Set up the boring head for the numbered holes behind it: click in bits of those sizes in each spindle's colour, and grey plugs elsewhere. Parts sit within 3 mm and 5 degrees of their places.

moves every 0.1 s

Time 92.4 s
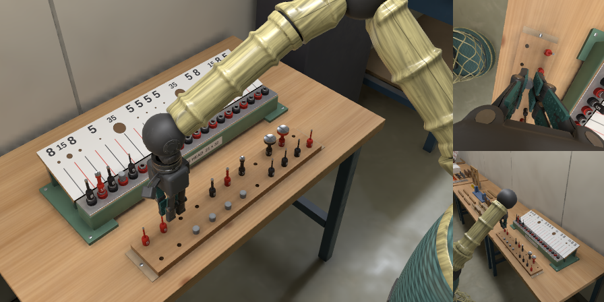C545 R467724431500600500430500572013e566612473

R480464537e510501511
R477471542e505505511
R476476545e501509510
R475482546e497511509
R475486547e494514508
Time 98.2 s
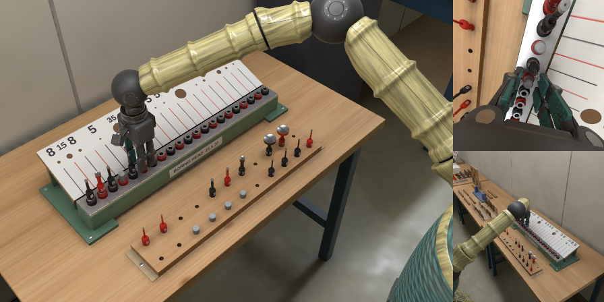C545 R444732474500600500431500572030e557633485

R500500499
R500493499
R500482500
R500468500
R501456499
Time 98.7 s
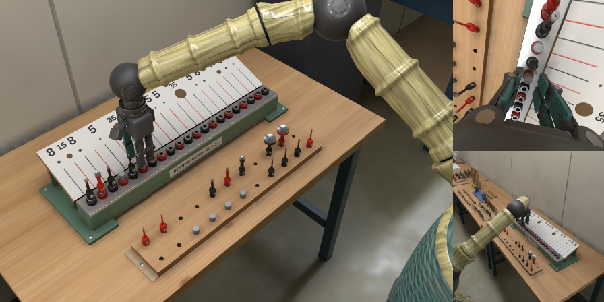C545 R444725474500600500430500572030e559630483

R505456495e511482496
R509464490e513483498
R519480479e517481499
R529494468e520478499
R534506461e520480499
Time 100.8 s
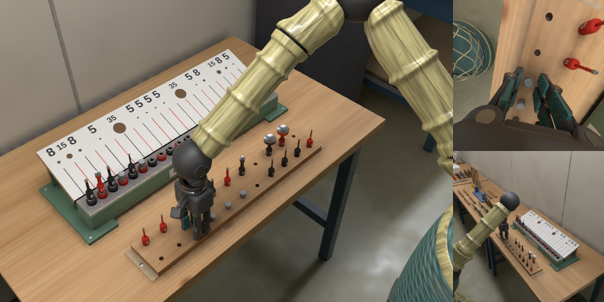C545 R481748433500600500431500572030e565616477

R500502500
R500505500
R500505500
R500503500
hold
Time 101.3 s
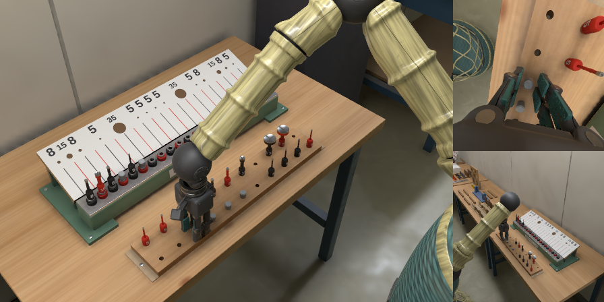C545 R481750434500600500431500572030e564616477

R500501499500500500470
hold
hold
hold
R500498500
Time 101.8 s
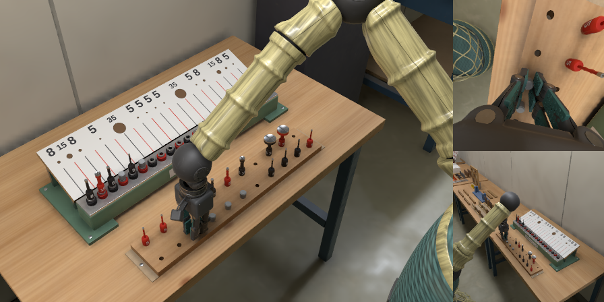C545 R481750433500600500431500572013e564616477

R500491500
R500481500
R500466501e517488503
R498453505e523485505
R493450515e523488508
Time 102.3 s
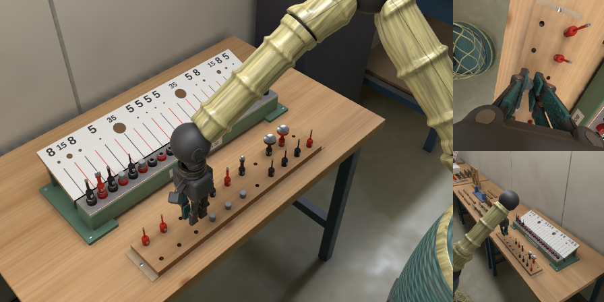C545 R480734435500600500431500572013e571611478

R488454525e520493510
R483463535e514501512
R479472542e508506512
R477480547e502511513
R476487549e498513512
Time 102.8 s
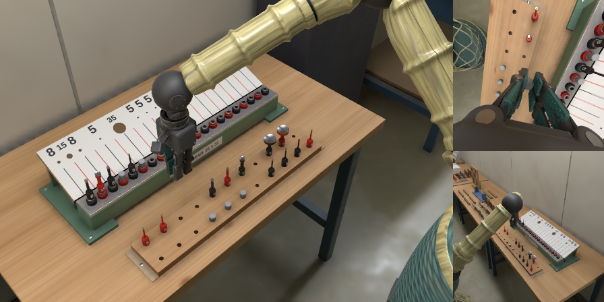C545 R470717456500600499431501572013e578612484

R475493550e494516511
R475499550e491519510
R476506549e488521510
R478513545e486522509
R484521533e487521507
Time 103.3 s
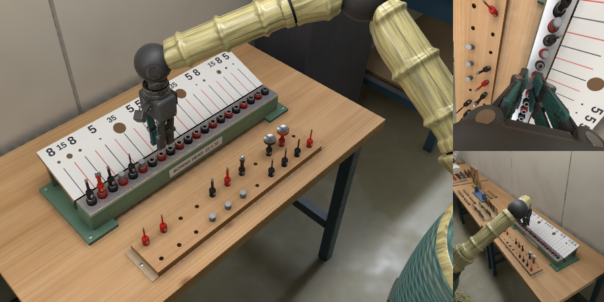C545 R458719482501600499431501572013e573623490

R490525520
R495521509
R498515502
R500507499
hold
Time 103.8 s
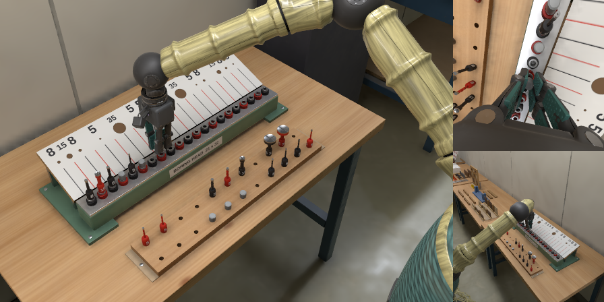C545 R456728485500600500431500572013e569629492

hold
hold
hold
R500500499
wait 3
R500501499
R500503499
R500504500
R500505500
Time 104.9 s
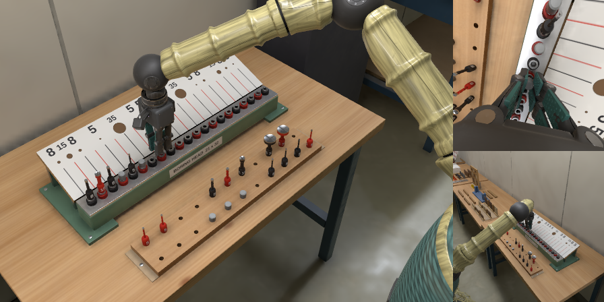C545 R456729485500600500431500572013e569629492

R500505500
R500506499
R500507499
R500506499
R500505499
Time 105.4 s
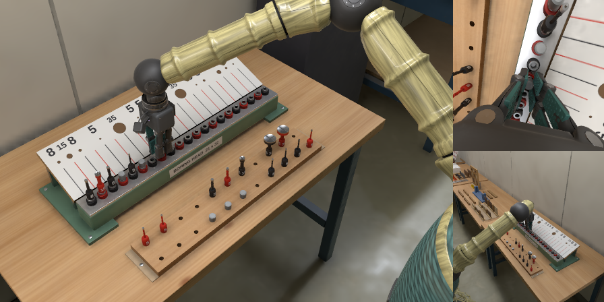C545 R456732485500600500431500572013e568630492

R500505499
R500506499
R500508499
R500511500
R500513500
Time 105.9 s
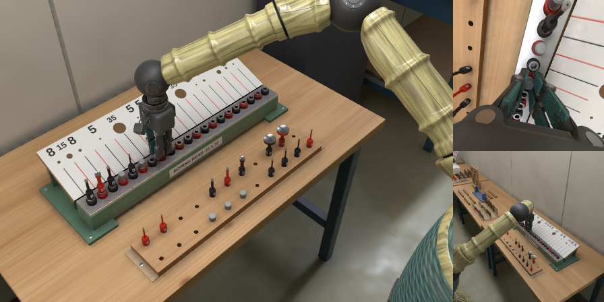C545 R456732485500600500431500572013e568630492

R500516500
R500517499
R500520499e497509504
R498502501500500500500
R499502500
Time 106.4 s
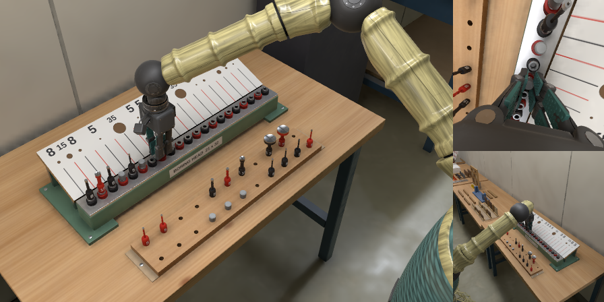C545 R456733485500600500431500572013e568631492

R499502500500500500500
hold
hold
hold
R500502499
R500500499
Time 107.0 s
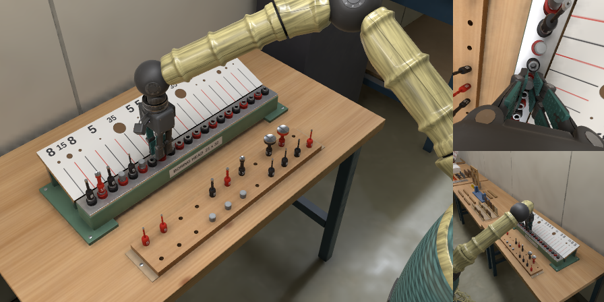C545 R456733485500600500430499572013e568630492

R500498499
hold
hold
R500498499500500500517
hold
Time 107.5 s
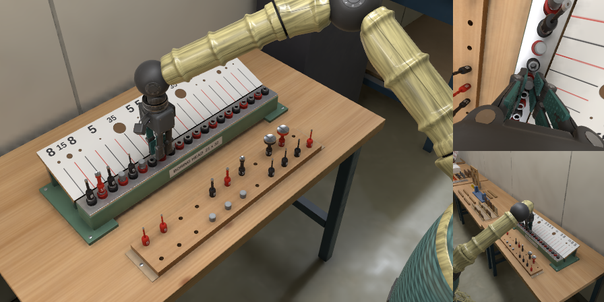C545 R456732485499600500430499572023e568630492

hold
hold
R500496500
R500488499
R503477500
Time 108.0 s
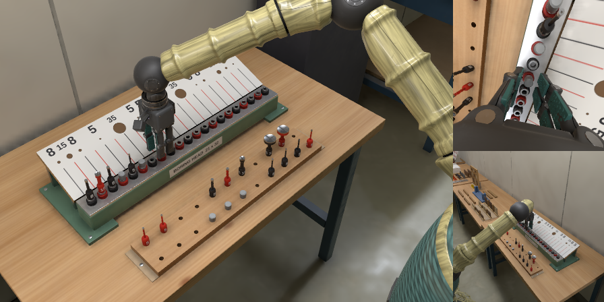C545 R456729485499600500430499572030e569629492

R508465501
R520462504500500499520
R534467507
R544477511e545483515
R549487512
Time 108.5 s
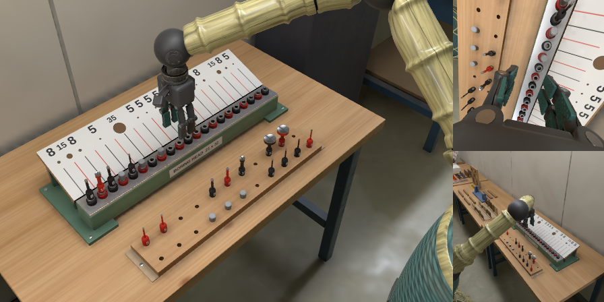C545 R472713489500600501431499572050e584618494

R551496512
R552501512
R552504512
R552508512e548501517
R551512512
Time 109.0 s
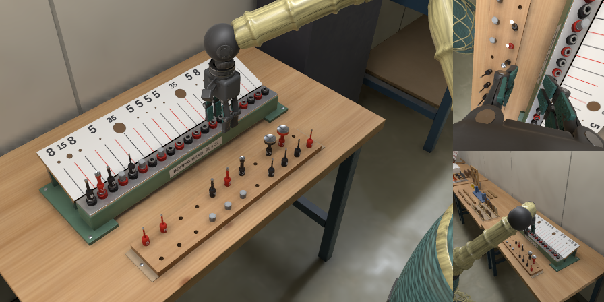C545 R500714495500600500431499572050e610615502

R550514511
R550516511
R549519511e545512514
R545522510
R538526509
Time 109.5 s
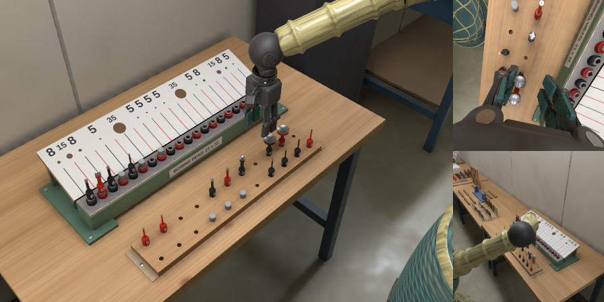C545 R525725501500600500431500572050e635620509

R527527506
R514528502
R505524501500500500500
R501517500e496508505
R500509500
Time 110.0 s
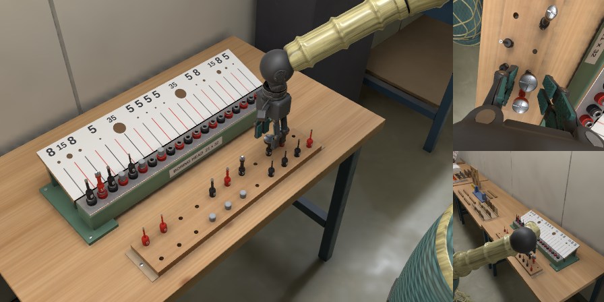C545 R531737502500600500431500572050e639624513

R500503499
hold
hold
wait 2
R499503500
R500506500
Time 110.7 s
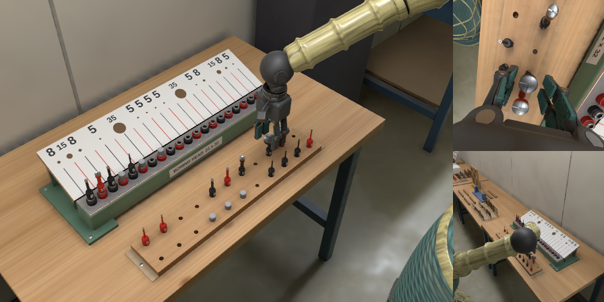C545 R531737502500600500431500572050e638625513

R500506500
R500504499
R500502499
hold
hold
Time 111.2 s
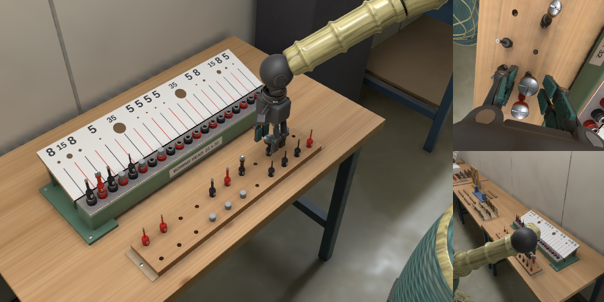C545 R531740502500600500431500572050e637625513

R500500500500500500460
R500500500500500500460
R500499500500500500460
R500499499500500500464
hold
hold
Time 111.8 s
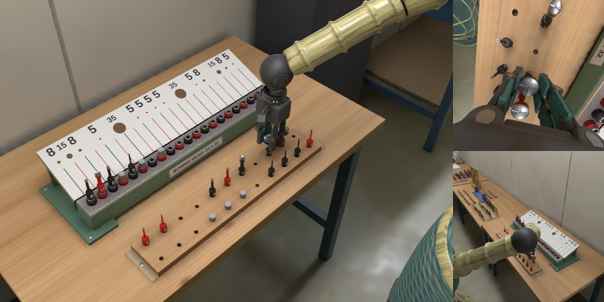C545 R531740502500600500431500572032e637625513

R499495500
R499486500
R498473499e508493496
R497458498e511489493
R488451495e502484490
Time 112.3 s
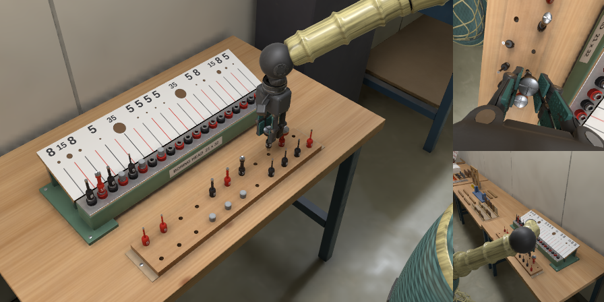C545 R530729502500600500431500572032e641622512

R474454491e485482488
R461462488e469482486
R454471487e459485486
R451477486e455488486
R449482485e452491486
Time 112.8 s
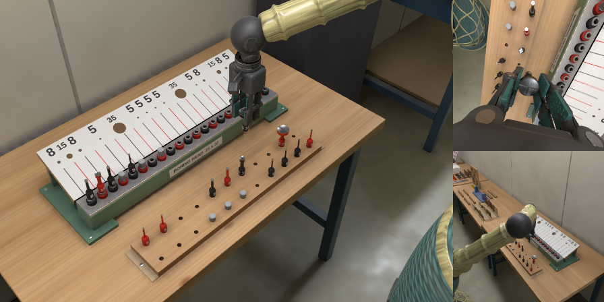C545 R510710497501600500430500572032e624614504

R447487484e451494485
R446491484e450498484
R446494484e450501484
R446496484e450504484
R446499485e450507483
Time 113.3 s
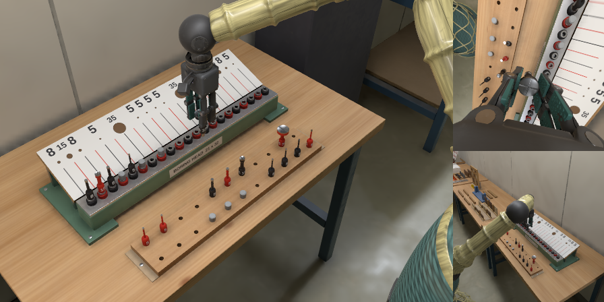C545 R481705488501600500430501572032e596613496

R446503484e450510482
R447506485e451513481
R450510486e453516482
R459515489
R472520493
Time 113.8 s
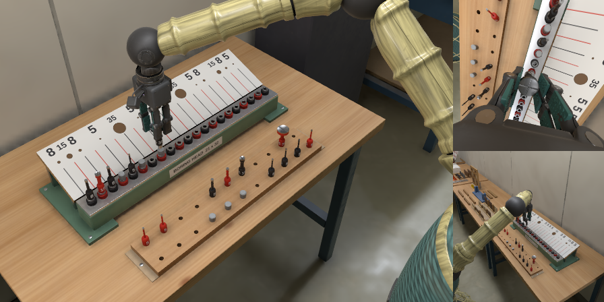C545 R454710480501600500430501572032e570621486

R485521496
R495517499
R500510501
hold
hold
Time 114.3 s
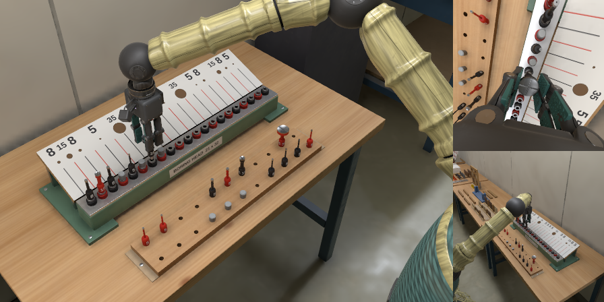C545 R450717479500600500430500572032e566624485

hold
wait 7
R501499500
hold
hold
hold
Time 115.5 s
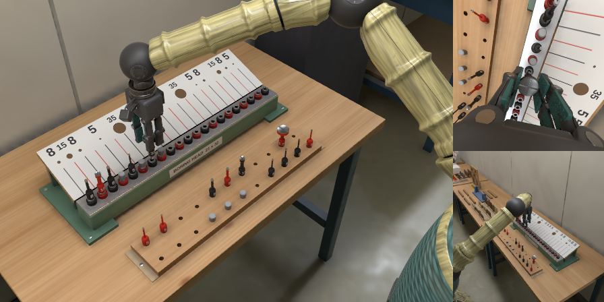C545 R450717479500600500430500572032e566624485

R499500500
R499502501
R500502501
R500502501
R500501500
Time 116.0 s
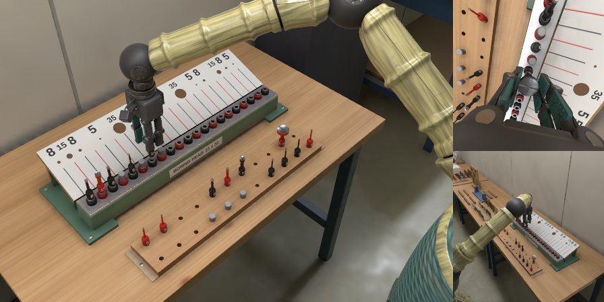C545 R450718480500600500430500572032e565625486

R500503499
R500505499
R500506500
R500506500
R501505500
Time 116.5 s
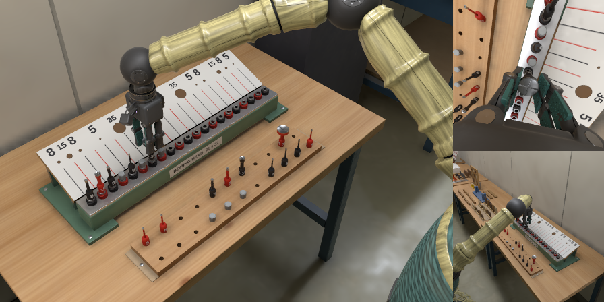C545 R450721480500600500430500572032e565625486

R501506500
R500507500
R500508500
R500509500e498506503
R500509500
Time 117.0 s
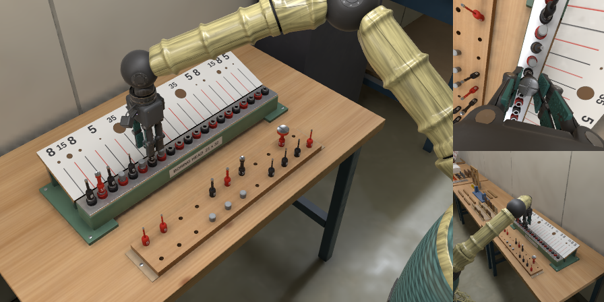C545 R450722480499600500430499572032e565626486

R501512500
R500514500
R500501500
hold
hold
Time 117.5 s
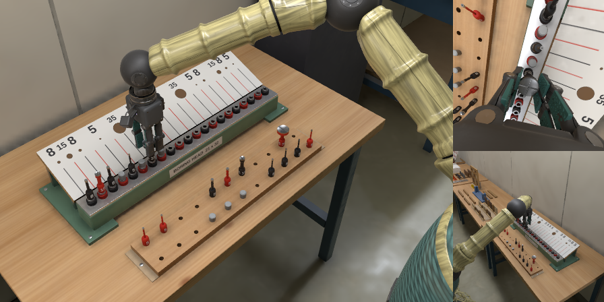C545 R450722480500600500430500572032e565626486

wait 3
R501499500
R501497500
hold
hold
R500499499500500500500
hold
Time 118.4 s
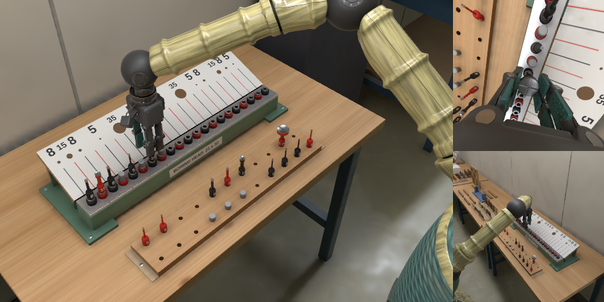C545 R450722480499600500430499572032e565626486

hold
hold
R501499500500500500518
hold
hold
hold
